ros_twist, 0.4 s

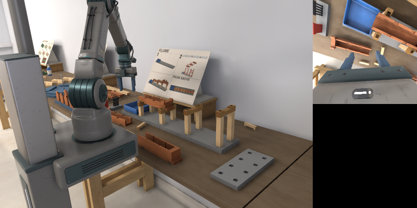R 437 312 188, 0 1 -100, 46 -89 0, 66. Base. Camera -329 -837 548, 61 73 -32, 75 -66 -5

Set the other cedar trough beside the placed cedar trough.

twist: {linear: {x: -0.062, y: 0.070, z: -0.056}, angular: {x: 0.00, y: 0.00, z: 1.27}}
gripper: {position: 0.066}
cmd_vel: {linear: {x: 0.000, y: 0.000}, angular: {z: 0.000}}
